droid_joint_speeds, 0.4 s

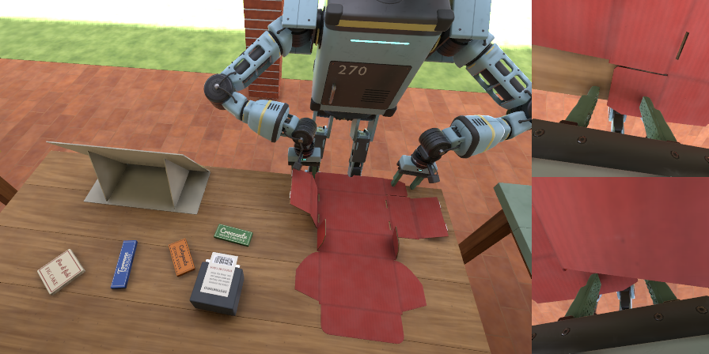R joints 71 49 -89 124 55 -76 76, 334 -175 21, 5 9 -99, 2 -100 -9, 60. L joints 69 52 -87 124 55 -76 75, 331 189 21, 5 -10 -99, 0 -100 10, 60. Torso joints 482. Base. Camera 1016 -225 867, -61 -8 -79, -13 99 0

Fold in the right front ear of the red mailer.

[-0.04, -0.01, -0.02, -0.06, -0.04, 0.05, -0.03, 0.45, -0.04, -0.01, -0.02, -0.07, -0.04, 0.06, -0.04, 0.46, -0.001, 0.000, 0.000, 0.000]
